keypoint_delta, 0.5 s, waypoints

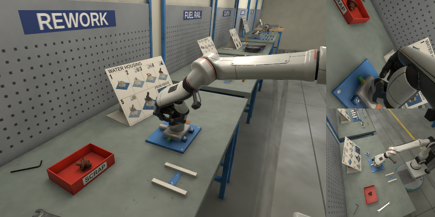R 36 415 752, 12 93 34, -95 1 31, 4, tips 25 49 155, 25 85 157, 9 62 105, -15 57 94, -30 55 84. Base. Camera 1396, 0 43 90, 100 0 0

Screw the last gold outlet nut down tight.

R511499525497501501505501498t500500499i501498500m500500500r500500500l500500500 B500500500
